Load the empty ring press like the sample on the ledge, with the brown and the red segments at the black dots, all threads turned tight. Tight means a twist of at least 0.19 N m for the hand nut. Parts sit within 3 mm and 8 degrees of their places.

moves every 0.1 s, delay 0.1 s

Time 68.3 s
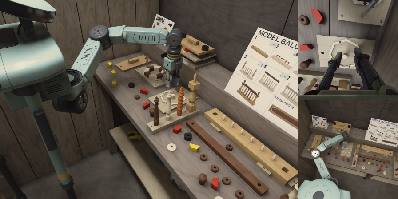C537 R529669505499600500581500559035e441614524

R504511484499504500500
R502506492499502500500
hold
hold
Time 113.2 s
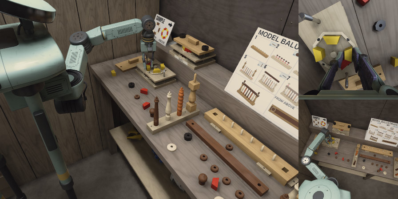C537 R499667555500600500401500486029e413623530

R495494472500480500500
R494502464500474500506
R493510456500469500500
R494515451499467500500
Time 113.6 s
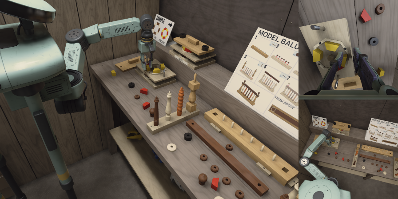C537 R497664546500600500406500465029e409619529

R495517452499467500500
R495516458499470500500
R496513466499475500500
R497511471499480500500
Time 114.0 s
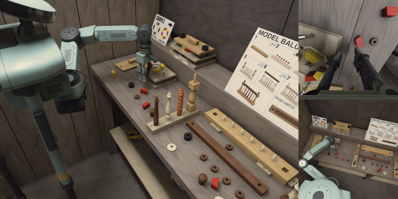C537 R495670526500600501432501427035e404616527

R498507480499487500500
R499504488499492500500e501505502
R499502495499496500500
hold
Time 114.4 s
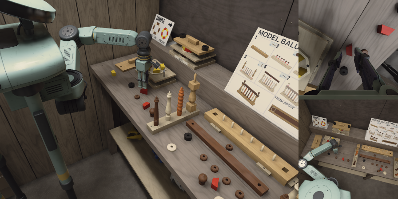C537 R493674515500600500454500411035e404615526

R500500500
hold
R500501500
R500507500501499500500
R500514500501498500500
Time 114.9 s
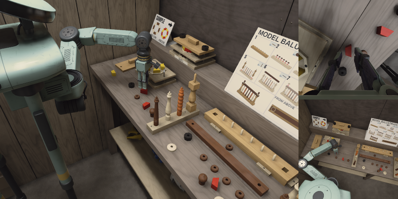C537 R493674515500600499455500410035e404616527

R500517499
R500516500
R500512500
R500508500500500500465
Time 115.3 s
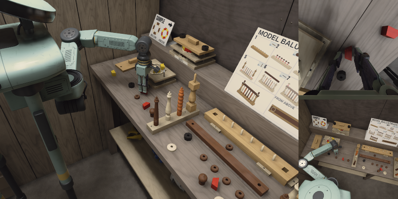C537 R493680514500600500457500410035e404618528

R500505500
hold
R500501500
hold
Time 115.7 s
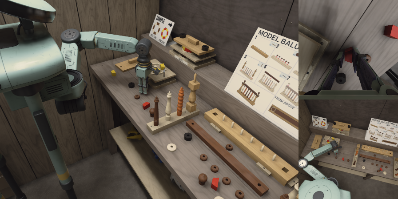C537 R493683514500600500457500410021e404619528

hold
R500492500
R501483502
R502476509500501500500
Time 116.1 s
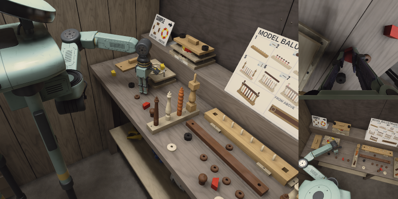C537 R493682514500600500457500410020e404619528

R504473519500503500500
R507472531500506500500
R510473540500508500500
R511476544500508500500
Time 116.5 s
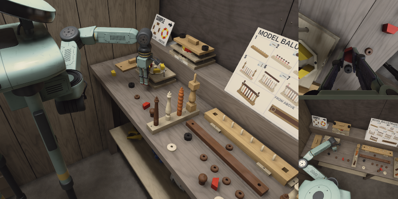C537 R494672520500600500454500411020e405616527

R511479545501508500500
R511485540501507500500
R511491532501505500500
R508497522501504500500
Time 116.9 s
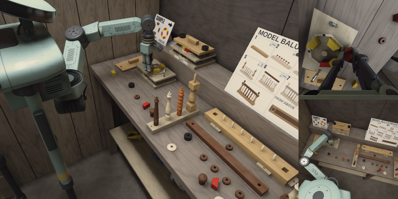C537 R500662540500600499443499418020e411616528

R506499515
R503500507501501500500
hold
hold
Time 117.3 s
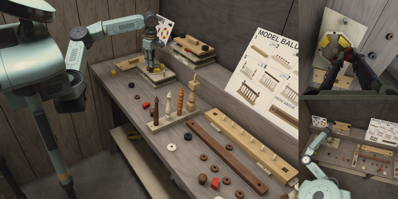C537 R502661547500600500440500420020e415616528

hold
R500504500
R500507500500501500500
R500511500
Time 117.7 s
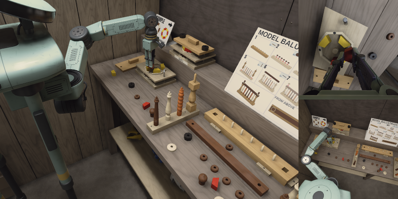C537 R502661547500600500440500420020e415616528

R500513500
R501512501
R502509501
R501507501
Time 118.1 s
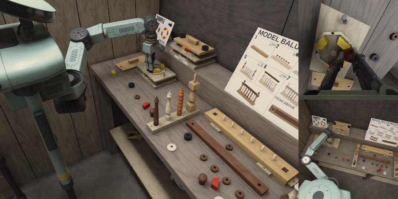C537 R502666547500600500439500421020e415618529

R500506500
R500505500
R500504500
hold
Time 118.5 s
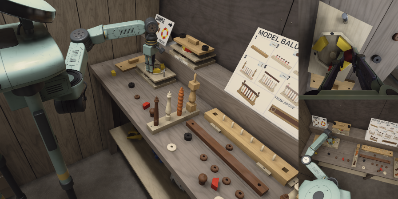C537 R503669548500600500439500421020e415620529

R500501500
hold
hold
R500500500500500500510
R500500500500500500509
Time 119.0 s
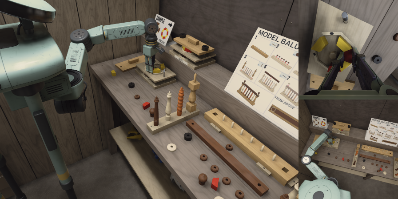C537 R503669548500600500439500421020e415620529

hold
hold
R500496500
R500489500
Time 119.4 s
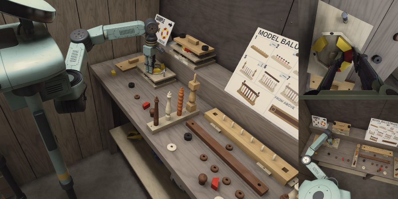C537 R503669548500600500439500421029e415620529

R500484495500497500506
R498485486500491500500
R497489475500484500500
R495497466500479500500
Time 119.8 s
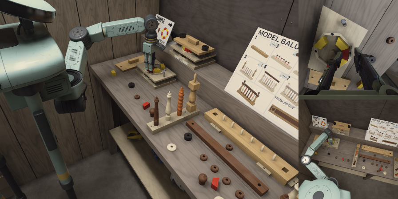C537 R502663544500600500446500416035e415617528

R494503457500473501500
R494508450500469500500e491496498
R493510447499466500500e493502500
R493511446499465500500e496499499
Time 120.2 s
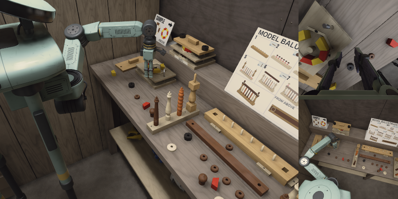C537 R500665524500600501485501401035e410613526

R493512446499466500500e501503501
R493512444499466500500e504504502
R494511448499467500500e508508504
R495510453499470500500e511503502
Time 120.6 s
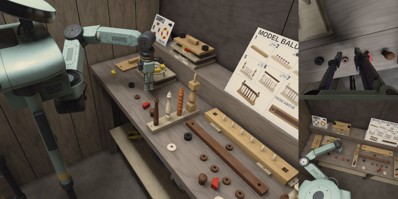C537 R497670501500600501535501406035e410613527

R495509461499475500500e510501501
R496507469499480500500e511505502
R497505477499485500500e510508503
R499503485499490500500e507503501
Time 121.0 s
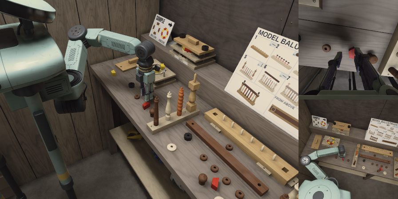C537 R495673487500600501562501422035e414615527

R499502492500495500500e504500500
R500501497e500500501
hold
hold
R500507500499500500500
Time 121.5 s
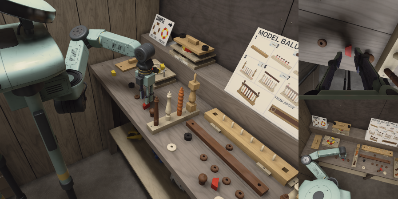C537 R495674483500600501570500428035e416615528

R500514500
R500517500
R500516500
R500512500
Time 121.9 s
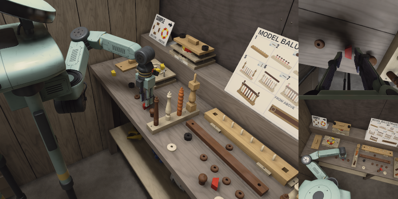C537 R495679483500600500570500428035e417617528

R500508500500500500465
R501505500
hold
R500501500
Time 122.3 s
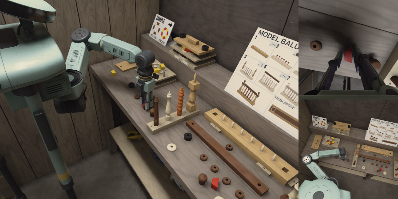C537 R495683483500600500570500428031e417619529

hold
hold
hold
hold
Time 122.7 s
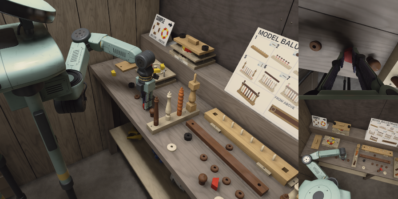C537 R495683483500600500570500428020e417619529

R500492500
R500484502
R502478510500499500500
R505477520
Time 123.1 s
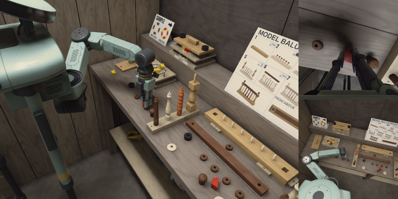C537 R495680483500600500569500428020e417618529

R508478533500497500500
R511481544500496500500
R513483551500496500500
R513485553500496500500
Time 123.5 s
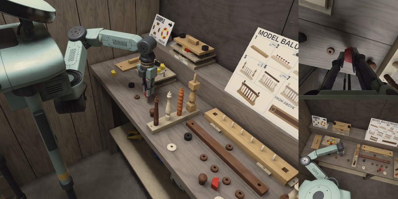C537 R497671493500600499572499430020e413616528

R513486555501496500500
R513488554501496500500
R515488554501496500500
R517488554501496500500
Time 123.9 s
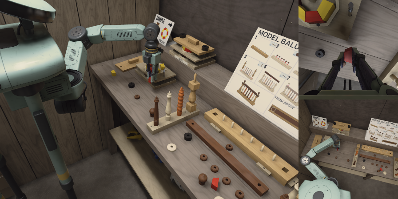C537 R503664519500600498576499435020e414616528

R520491551502497500500
R523494546502497500500
R522498536
R520501528
